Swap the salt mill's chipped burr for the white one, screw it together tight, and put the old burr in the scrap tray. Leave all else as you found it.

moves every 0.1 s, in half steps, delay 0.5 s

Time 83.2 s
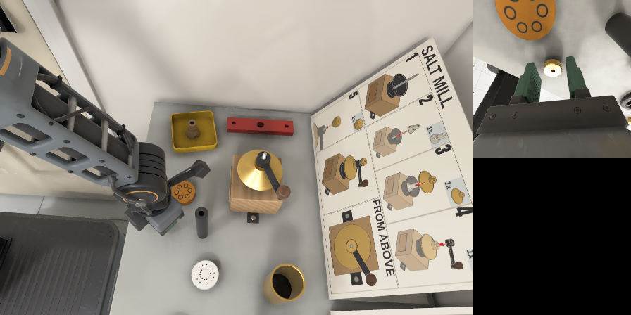C560 R477653300500600500574500433039e434529295

hold
R500488500
R500474500500494500500
R502454500500466500500
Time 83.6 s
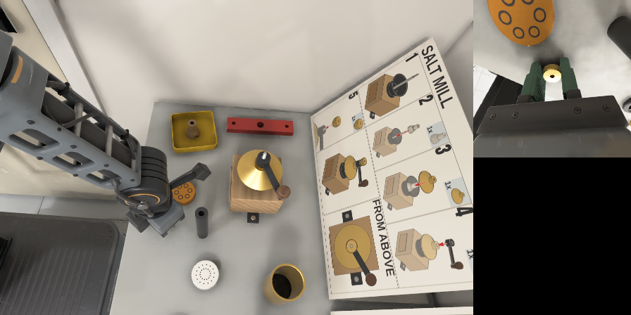C560 R476653300500600500574500433025e434529295

R504438501500434500500
R509436504500416500500
R512440505500408500500
R518444506500404500500
R523446509498402500500
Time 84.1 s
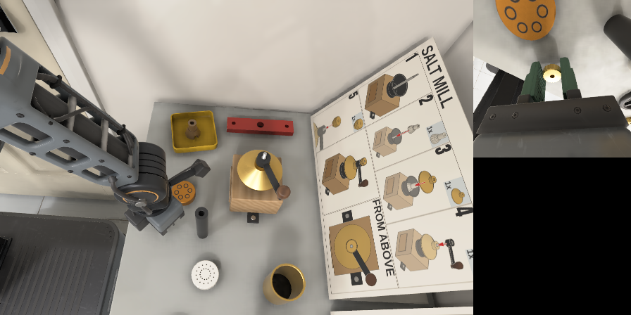C560 R477647300500600500581500442025e431525295

R528448512498402500500
R530450513500402500500
R534454512500404500500
R541456515500406500500
